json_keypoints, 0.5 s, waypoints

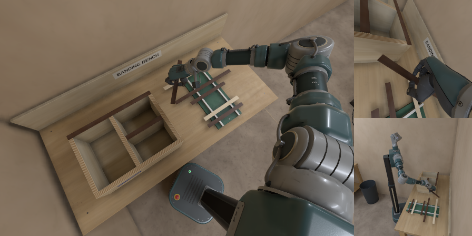R 452 -408 939, 0 0 -100, 93 36 0, 7, tips 18 31 106, 18 62 108, 7 43 67, -10 41 60, -21 40 54. Base. Camera 275 -32 1645, 12 -30 -95, -88 -48 4
{"arm": {"points": [451.8, -407.9, 1059.1, 439.2, -413.1, 939.1, 464.5, -403.4, 939.1], "thumb": [17.6, 30.5, 106.1], "index": [17.8, 61.9, 107.7], "middle": [6.5, 43.3, 67.3], "ring": [-9.6, 41.2, 59.7], "little": [-20.9, 39.9, 54.3]}, "base": [0.0, 0.0, 0.000]}

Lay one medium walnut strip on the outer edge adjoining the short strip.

{"arm": {"points": [438.2, -277.8, 1113.6, 432.0, -286.9, 993.6, 445.5, -267.7, 993.7], "thumb": [17.5, 32.5, 104.7], "index": [18.8, 57.1, 105.3], "middle": [6.5, 43.3, 67.2], "ring": [-9.7, 40.9, 59.5], "little": [-20.3, 39.4, 54.7]}, "base": [-0.1, -0.1, 0.000]}
